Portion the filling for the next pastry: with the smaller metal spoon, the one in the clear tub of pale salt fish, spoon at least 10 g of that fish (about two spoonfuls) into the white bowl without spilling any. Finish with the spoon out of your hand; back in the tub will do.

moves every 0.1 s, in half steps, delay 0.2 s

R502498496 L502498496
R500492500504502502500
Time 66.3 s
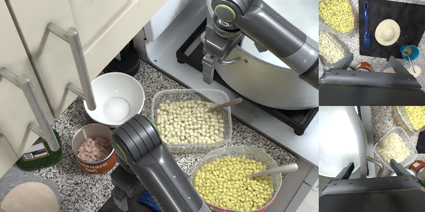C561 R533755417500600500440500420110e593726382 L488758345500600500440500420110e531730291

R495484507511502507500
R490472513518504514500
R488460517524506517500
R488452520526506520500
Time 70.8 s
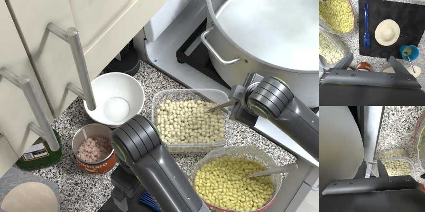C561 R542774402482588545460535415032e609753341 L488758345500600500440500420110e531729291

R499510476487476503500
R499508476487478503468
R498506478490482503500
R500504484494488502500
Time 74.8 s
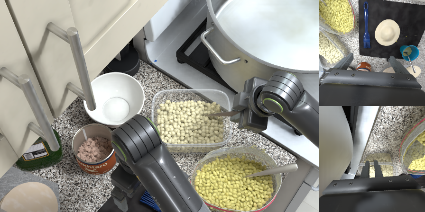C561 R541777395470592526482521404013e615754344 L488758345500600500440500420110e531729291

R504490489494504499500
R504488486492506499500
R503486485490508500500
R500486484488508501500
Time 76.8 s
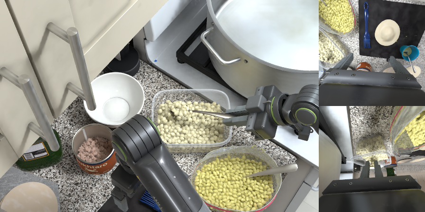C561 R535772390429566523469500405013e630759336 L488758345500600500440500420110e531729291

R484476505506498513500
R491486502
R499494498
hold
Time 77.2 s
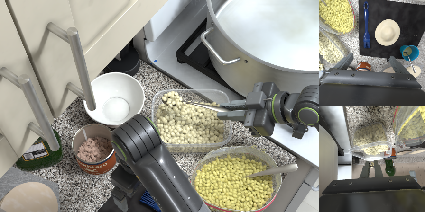C561 R531766392420555525471500404013e631759337 L488758345500600500440500420110e531729292

hold
hold
hold
hold
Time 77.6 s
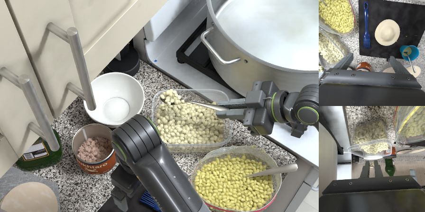C561 R531766392420555525471500404013e631759338 L488758345500600500440500420110e531729291

R500500497
hold
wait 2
R492498499
R477498500
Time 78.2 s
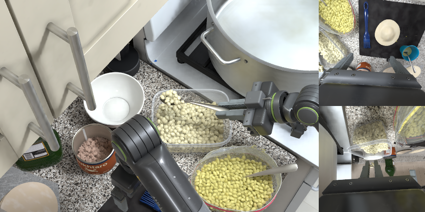C561 R531766392420555525471500404013e631759337 L488758345500600500440500420110e531729291

R461500502500502500500
R448502502
R440500504501502502500
R437502507501504502500
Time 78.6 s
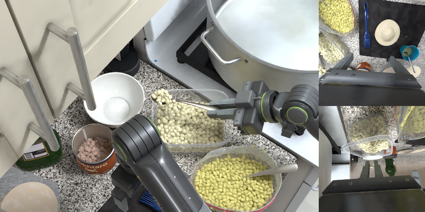C561 R524766393420555525470500405013e627758338 L488758345500600500440500420110e531729291

R438502508
R443504509500502500500
R453508509496502495500
R461512508491504492500
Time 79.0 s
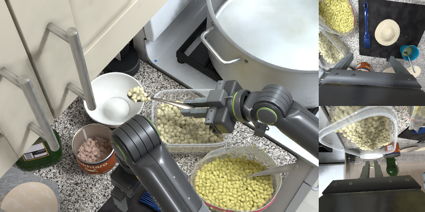C561 R509768395421555527468500405013e615755341 L488758345500600500440500420110e531729292

R465518510485504484500
R469520509478504479500
R479510506476506479500
R486500501474508483500
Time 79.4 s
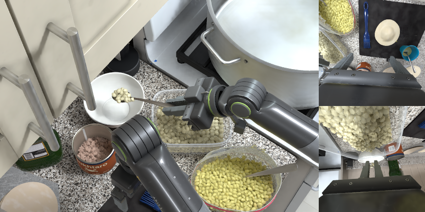C561 R500771397427564523466495406013e605750348 L488758345500600500440500420110e531730291

R490492500470510485500
R492488499470512488500
R493488498470514491500
R493488498471514492500
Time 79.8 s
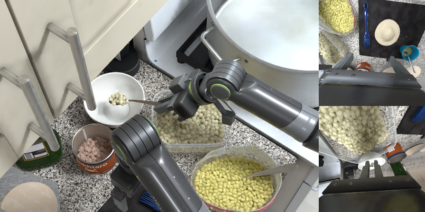C561 R496772398438577512458480412013e596742357 L488758345500600500440500420110e531730291

R492488499471516492500
R492488499469516493500
R492488499471518495500
R492488499472518494500
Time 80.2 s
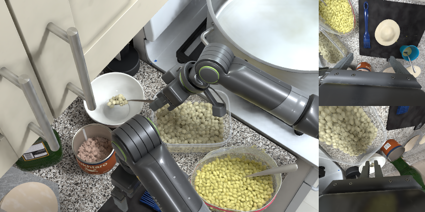C561 R494770398444583501446464424013e591735364 L488758345500600500440500420110e531730291

R492488499472520494500
R493488501472520494500
R492490499473520495500
R492488499476522496500
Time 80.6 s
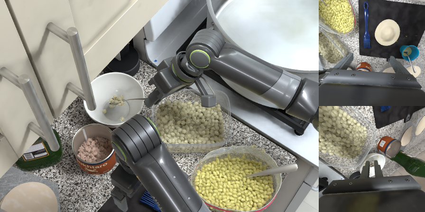C561 R491768399447584490434452443013e587729370 L488758345500600500440500420110e531730291

R494490499479518496500
R496492498485512497500
R499494498493508498500
hold
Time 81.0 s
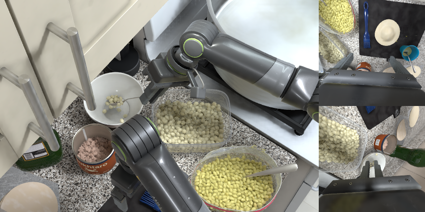C561 R489766399448584483425446462013e583723373 L488758345500600500440500420110e531730291

hold
hold
hold
R505498496
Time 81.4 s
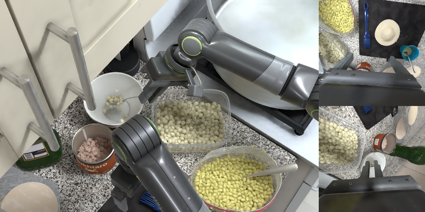C561 R489766399449584483424446465013e582721374 L488758345500600500440500420110e531730291

R506496495
hold
hold
hold
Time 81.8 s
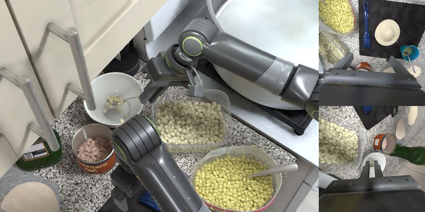C561 R489766399449584482424446465013e583722374 L488758345500600500440500420110e531730291

R505494496506492501500
R508488497512486499500
R510484497520480497500
R513480494525474496500
R515480493525474496500
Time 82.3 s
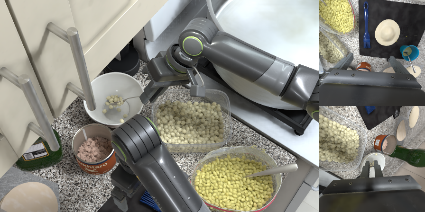C561 R490765399450585483426448458013e583722373 L488758345500600500440500420110e531730291

R515480496526474497500
R518480496526476497500
R522478493526476500500
R539480485528476503500
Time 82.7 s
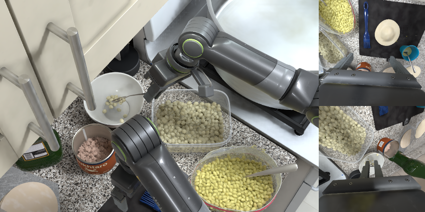C561 R492761399455589491435460435013e583724371 L488758345500600500440500420110e531730291

R558480480529478505500
R576482473528480506500
R588484469528482506500
R595490466524484504500
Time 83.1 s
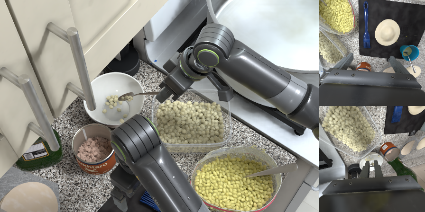C561 R500757396454589502449475418013e589733365 L488758345500600500440500420110e531730291

R597498465519486498500
R598508463513488494500
R600514462511490494500
R597520462508492491500
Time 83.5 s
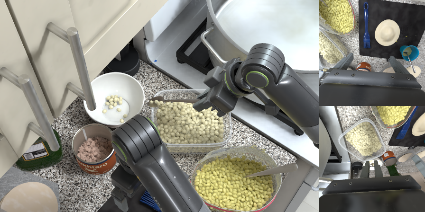C561 R521755389451586512460490409013e602747352 L488758345500600500440500420110e531730291

R591526464505492491500
R563532473503494490500
R530536487500498487500
R499538498495500484500
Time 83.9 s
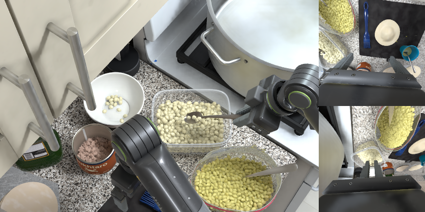C561 R542759381454588515467499406013e614755338 L488758345500600500440500420110e531729291

R479540506492500481500
R475540510496500485500
R475536507498500494500
R477528506498500497500
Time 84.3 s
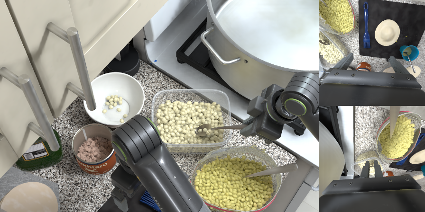C561 R544768381465593512468500405013e614754338 L488758345500600500440500420110e531729292

R477518506
R481510505502500506500
R485504504504500512500
R490500500506500518500
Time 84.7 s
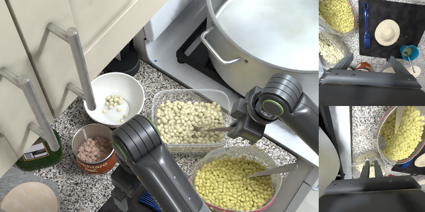C561 R538774383469594511467500405013e611753340 L488758345500600500440500420110e531729291

R494500499507500522500
R499498498509498524500
R502496499509498524500
R502496499509500524500
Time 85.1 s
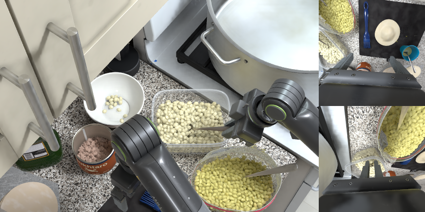C561 R535775384458590515467500406013e614755337 L488758345500600500440500420110e531729291

R500496500509500524500
R500494500507500525500
R501492502508498527500
R500490503510498525500
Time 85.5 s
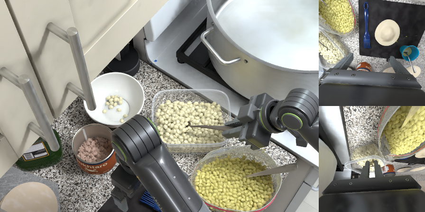C561 R535775384443579520468500405013e622757332 L488758345500600500440500420110e531729291

R495486504509498524500
R491480505507498522500
R489474506507498522500
R488472507505498519500
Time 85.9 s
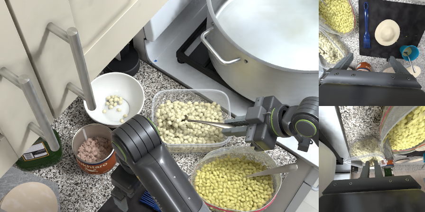C561 R534773385428565523469500405013e629759328 L488758345500600500440500420110e531729291

R489474506504498515500
R494484502
hold
hold
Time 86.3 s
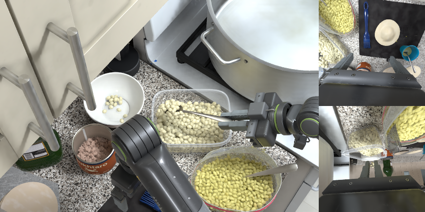C561 R532767386419554525471500404013e631759330 L488758345500600500440500420110e531729292

hold
hold
hold
R499500498
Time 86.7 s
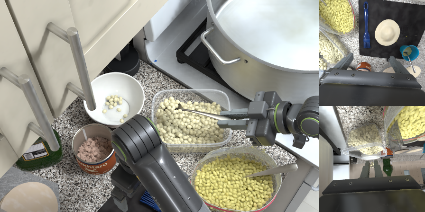C561 R531767387419553525471500404013e631759330 L488758345500600500440500420110e531729291

hold
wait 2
R491498502
R478498507
R461498512
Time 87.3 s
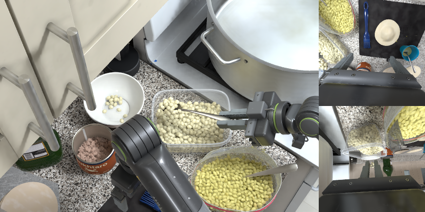C561 R531767387419553525471500404013e631759330 L488758345500600500440500420110e531729291

R448500518500502500500
R439500523
R435500521500502500500
R438500521
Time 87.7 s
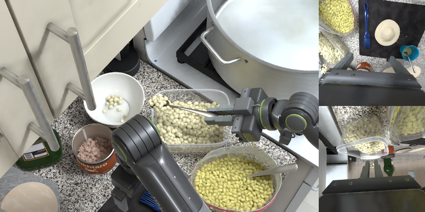C561 R522767390419553525470500405013e624758335 L488758345500600500440500420110e531729292

R444502519502502499500
R454506516496504495500
R460512511493504491500
R465518510485504484500
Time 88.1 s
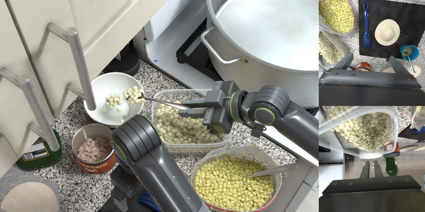C561 R508768395420554526469500405013e613754342 L488758345500600500440500420110e531729291

R469522509478504479500
R477514506476506479500
R486502501475508481500
R492492499473510485500
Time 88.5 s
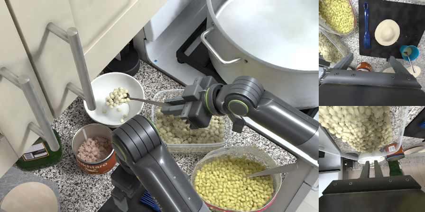C561 R499772398428565522466493406013e603748351 L488758345500600500440500420110e531730291

R493488498470512488500
R493488498470512491500
R492488499469514493500
R492488499469516493500
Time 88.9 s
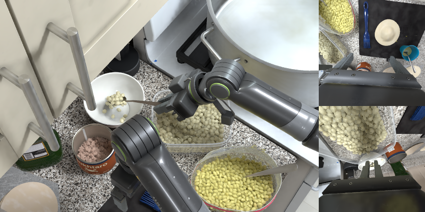C561 R496772398438578511457478413013e595741358 L488758345500600500440500420110e531730291

R492488499469516493500
R492488499471518492500
R492488499472518494500
R492488499472520494500
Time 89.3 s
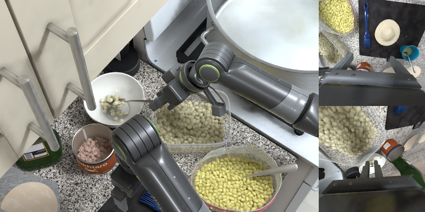C561 R494770398443582499445461426013e590734365 L488758345500600500440500420110e531730291

R492488499472520494500
R492488499473520495500
R492490499476522496500
R494492499479518496500
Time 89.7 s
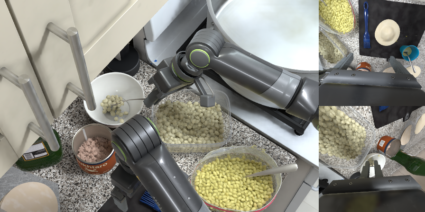C561 R491768399447584489433450445013e586727371 L488758345500600500440500420110e531730291

R496492498485512497500
R499494498493508498500
hold
hold
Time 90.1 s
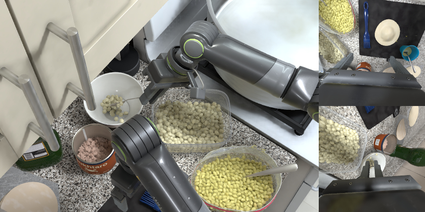C561 R489767399448583483425445463013e583722373 L488758345500600500440500420110e531730291

hold
hold
R505496496
hold
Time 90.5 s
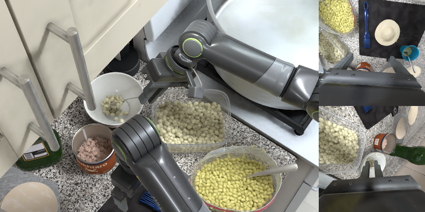C561 R489767399448584483424445464013e583722373 L488758345500600500440500420110e531730291

hold
R505498496
hold
hold
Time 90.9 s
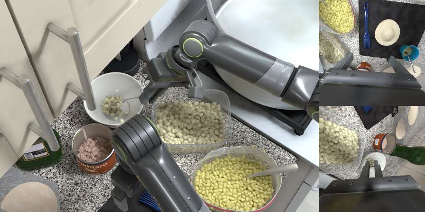C561 R489766399448584483424445464013e583722373 L488758345500600500440500420110e531730291

R505484491
R506470482
R509456473
R511450466
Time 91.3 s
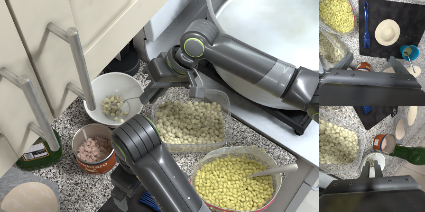C561 R489765398448584483424446464013e584723373 L488758345500600500440500420110e531730291

R513458462
R513466459
R515476455
R517484451
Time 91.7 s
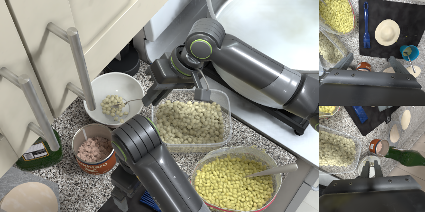C561 R492755391448584483424445464013e585727370 L488758345500600500440500420110e531730291

R515494455
R511500466
R508508478
R506510485
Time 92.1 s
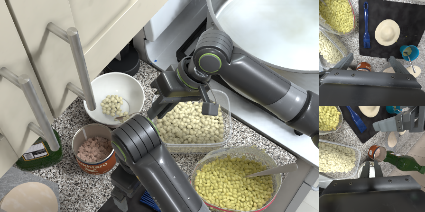C561 R495753381448584483424445464013e586732363 L488758345500600500440500420110e531730291

R504514492
R503514498
R501510502
R501506504
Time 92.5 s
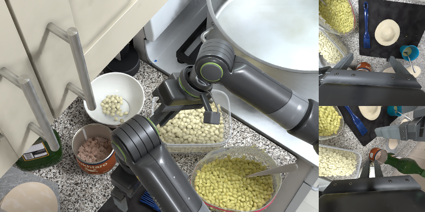C561 R495756379448584483424446464013e587734359 L488758345500600500440500420110e531730291

R500502510
R498498517
R494496522
R494498522
